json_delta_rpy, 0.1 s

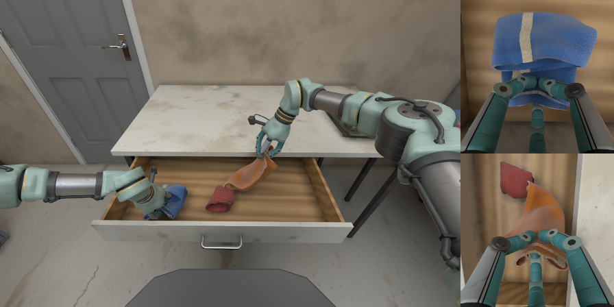R 644 -111 843, 0 34 -94, 87 -47 -17, 9, tips 0 -11 148, 10 4 147, -14 5 147. L 525 251 701, 37 0 -93, 47 -86 19, 10, tips 0 11 147, 10 -4 147, -15 -8 149. Base. Head 0 40. Camera 112 1 1296, 76 0 -65, 0 -100 0

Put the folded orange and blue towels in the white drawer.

{"right": {"position": {"x": -1.7, "y": -6.3, "z": -6.4}, "rotation": {"roll": 0.7, "pitch": 0.0, "yaw": 0.0}, "grip": 0.00}, "left": {"grip": 0.00}}
